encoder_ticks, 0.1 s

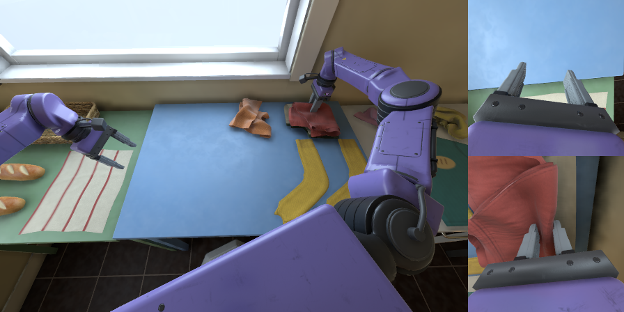R joints 106 61 47 50 89 88 -111, 533 -610 883, 0 0 -100, 93 -37 0, 28. L joints 102 46 74 86 96 92 -124, 537 170 962, -15 -39 -91, -77 62 -14, 70. Torso joints 731. Base. Head -24 57. Camera 114 -28 1433, 49 -22 -84, -41 -91 0
3255,2738,2587,2618,3061,3051,785,28,3211,2570,2887,3024,3144,3091,640,70,731,0,0,2048,1775,2701

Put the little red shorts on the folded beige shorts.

3252,2728,2589,2599,3065,3059,774,44,3211,2570,2887,3024,3144,3091,640,70,731,0,0,2048,1775,2701
